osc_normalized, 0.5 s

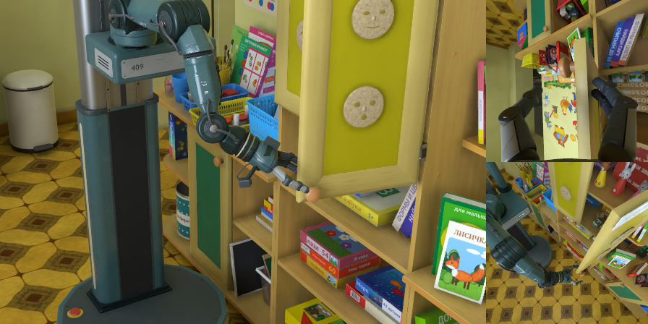R 648 118 945, 49 71 -50, -82 57 0, 70, tips 0 -42 122, 10 42 123, -10 42 123. Camera 1859 -771 1704, -77 47 -43, 52 86 1

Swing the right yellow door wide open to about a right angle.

[0.250, -0.048, -0.001, 0.000, 0.000, 0.000, -0.31, 0.000, 0.000, 0.000, 0.000, 0.000, 0.000, 0.000, 0.000, 0.000]
